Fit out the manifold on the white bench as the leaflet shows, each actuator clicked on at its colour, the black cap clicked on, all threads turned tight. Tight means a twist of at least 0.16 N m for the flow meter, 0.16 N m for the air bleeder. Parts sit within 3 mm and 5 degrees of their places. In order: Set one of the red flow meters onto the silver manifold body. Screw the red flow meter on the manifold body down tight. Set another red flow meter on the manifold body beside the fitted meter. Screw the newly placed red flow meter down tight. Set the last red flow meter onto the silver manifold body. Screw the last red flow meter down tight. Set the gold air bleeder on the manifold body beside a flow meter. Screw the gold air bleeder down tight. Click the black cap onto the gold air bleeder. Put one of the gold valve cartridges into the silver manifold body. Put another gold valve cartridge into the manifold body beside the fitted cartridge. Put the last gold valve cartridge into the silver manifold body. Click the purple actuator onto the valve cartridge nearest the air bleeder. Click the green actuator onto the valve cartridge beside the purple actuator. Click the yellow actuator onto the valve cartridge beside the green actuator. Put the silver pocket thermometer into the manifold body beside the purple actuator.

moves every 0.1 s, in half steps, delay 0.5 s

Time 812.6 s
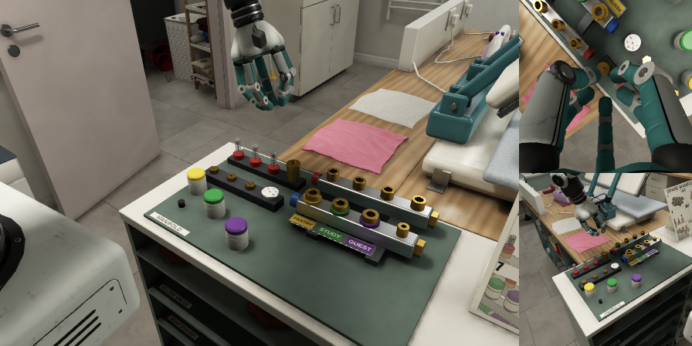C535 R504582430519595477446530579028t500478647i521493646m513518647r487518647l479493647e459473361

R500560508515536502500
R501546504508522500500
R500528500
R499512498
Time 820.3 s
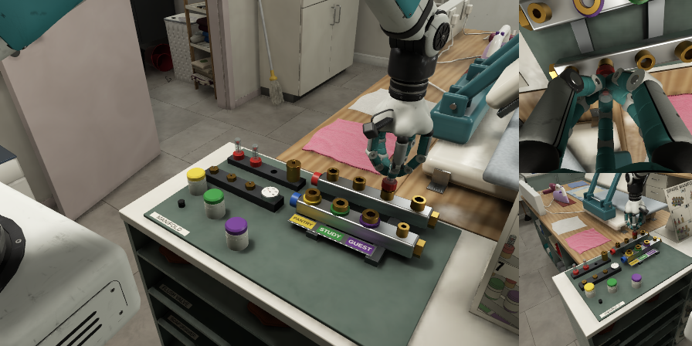C535 R559604401500600500531500595009t500488645i511496645m508509645r493510645l489496645e494485346

R499502498500610500500
R499502498500608500500
R499502498502610499500t501522485i475509481m480477477r518474475l528508478
R499502498502610499500
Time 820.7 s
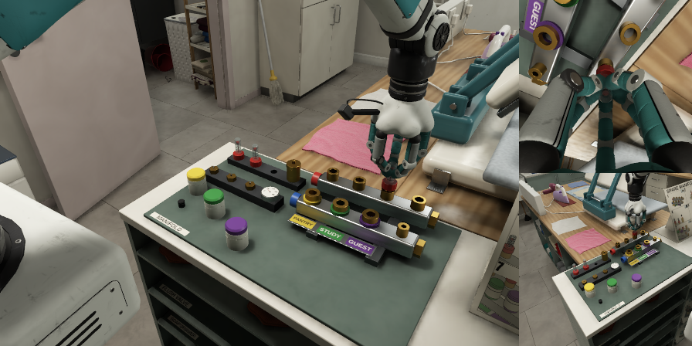C535 R559604401500600500594500534009t500488645i511496645m508509645r493510645l489496645e494485346

R499502498500610500500
R499502498500610500500
R499502498500610500500
R499502498500610500500
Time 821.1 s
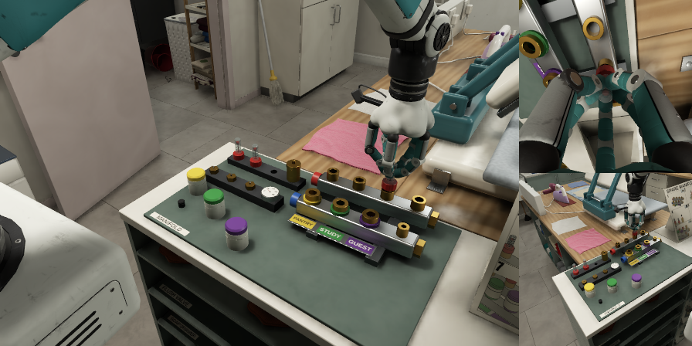C535 R559604401500600500590500457009t500488645i511496645m508509645r493510645l489496645e494485346

R499502498500610500500
R497502499500610500500
R497500499500590500500t501513493i486505491m488486489r511484488l516505490
R497498499500548500500t500501499i498501499m499498499r501498499l502500499
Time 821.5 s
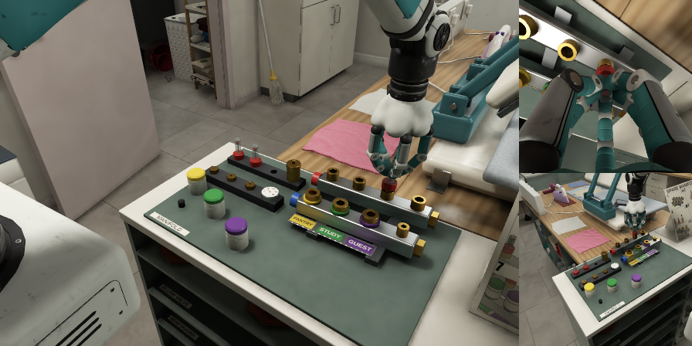C535 R559604401500600500532500405008t500488645i511496645m508510645r492510645l489496645e494485346

R497496499t500499500i501500500m500501500r499500500l499500500
Rr500500499
Rt500500499i500500499m500500499r500500499l500500499
Rt500499499i500500499m500500499r500500499l500500499
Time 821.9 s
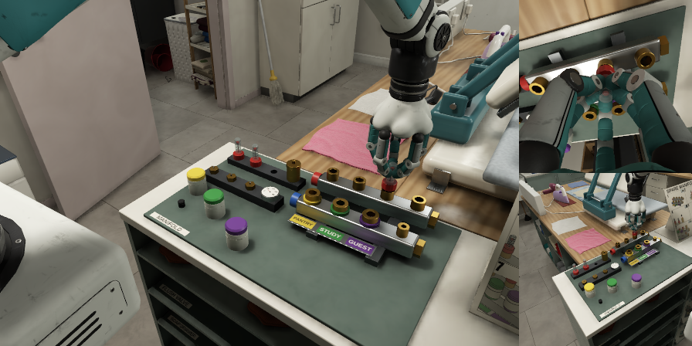C535 R559604401500600500455500410009t500488645i511496645m508510645r493510645l489496645e494485346

R499496496t500496499i503499499m502503499r497503499l496498499
Rt500494500i506498500m502505500r496504500l494498500
R499496498500480500500t500495501i506498501r497504501l495498501
R497498499500438500500i504499501m501503501
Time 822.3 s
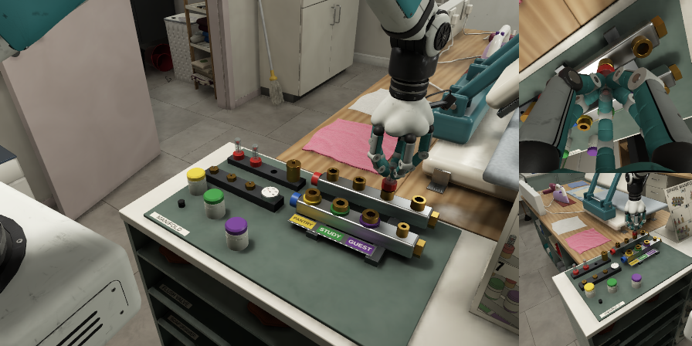C535 R559603401500600500445500417013t500486646i514495646m510511646r491512646l487496646e494485346

R497500499500406500500i501500501
R499498498500394500500l499500501
R499498498500392500500i500500501
R499498498502392499500
R499498498502392499500
